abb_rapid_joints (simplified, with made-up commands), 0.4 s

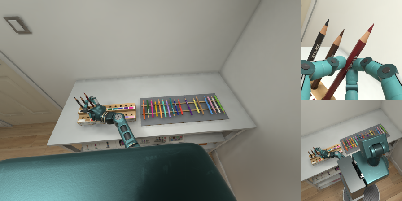R joints -116 26 64 93 -49 -3, -302 552 153, -57 82 5, 82 57 -1, 8, tips 0 -19 151, 8 4 152, -8 4 151. Torso joints 569. Base. Head 85 52. Camera 36 75 717, 5 61 -79, 100 -9 0
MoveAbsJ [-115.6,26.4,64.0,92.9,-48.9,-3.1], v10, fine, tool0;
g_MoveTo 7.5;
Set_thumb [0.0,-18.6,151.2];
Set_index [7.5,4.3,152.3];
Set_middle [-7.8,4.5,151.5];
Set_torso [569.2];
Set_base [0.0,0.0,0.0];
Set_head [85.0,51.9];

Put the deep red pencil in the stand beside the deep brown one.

MoveAbsJ [-115.7,27.4,57.3,97.7,-49.4,-10.6], v80, fine, tool0;
g_MoveTo 0.0;
Set_thumb [0.0,-12.1,148.9];
Set_index [4.4,2.6,150.5];
Set_middle [-5.4,3.0,150.3];
Set_head [84.9,52.0];
